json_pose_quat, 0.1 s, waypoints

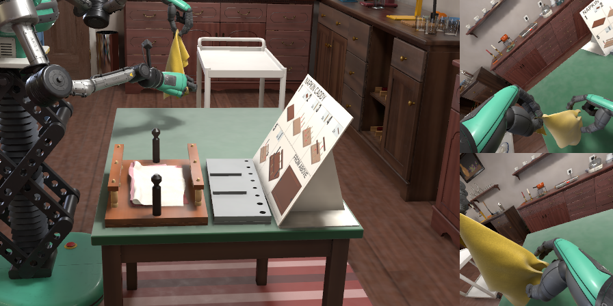R 475 76 896, 17 86 -48, 98 -19 0, 60, tips 10 10 124, 21 86 126, 4 86 125, -10 38 59, -21 37 55. L 480 138 1062, 0 -4 -100, -100 10 0, 0, tips 12 -35 125, 21 -47 121, 4 -49 120, -10 -38 58, -21 -37 55. Base. Camera 371 -1967 1406, 13 93 -34, 99 -13 3
{"right": {"position": [0.475, 0.076, 0.896], "rotation": [0.325, -0.661, -0.549, -0.396], "gripper": 0.060, "thumb": [0.010, 0.010, 0.124], "index": [0.021, 0.086, 0.126], "middle": [0.004, 0.086, 0.125], "ring": [-0.010, 0.038, 0.059], "little": [-0.021, 0.037, 0.055]}, "left": {"position": [0.480, 0.138, 1.062], "rotation": [0.013, 0.672, -0.740, 0.014], "gripper": 0.000, "thumb": [0.012, -0.035, 0.125], "index": [0.021, -0.047, 0.121], "middle": [0.004, -0.049, 0.120], "ring": [-0.010, -0.038, 0.058], "little": [-0.021, -0.037, 0.055]}, "base": [0.000, 0.000, 0.000]}

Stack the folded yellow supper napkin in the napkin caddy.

{"right": {"rotation": [0.326, -0.663, -0.547, -0.393]}, "left": {"thumb": [0.012, -0.038, 0.124], "index": [0.020, -0.045, 0.120], "ring": [-0.010, -0.038, 0.059], "little": [-0.020, -0.037, 0.055]}, "base": [0.000, 0.001, 0.000]}
